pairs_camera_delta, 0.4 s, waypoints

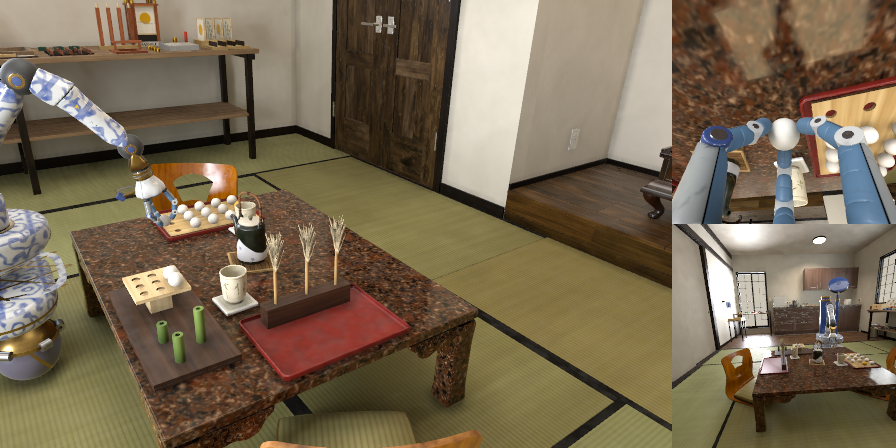R -557 -18 1680, 24 85 47, 18 -52 84, 34, tips 0 -25 147, 22 12 146, -22 13 147. Base. Camera 1099, 2 -91 -40

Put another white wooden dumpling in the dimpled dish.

position x=+30 y=+19 z=-90 rotation rx=-0.4 ry=+13.7 rz=+5.2 grip=-15 thumb thumb_x=+0 thumb_y=+4 thumb_z=-1 index index_x=-4 index_y=-2 index_z=-1 middle middle_x=+4 middle_y=-4 middle_z=-2 | base forward=+0 left=+0 turn_left=+0.0
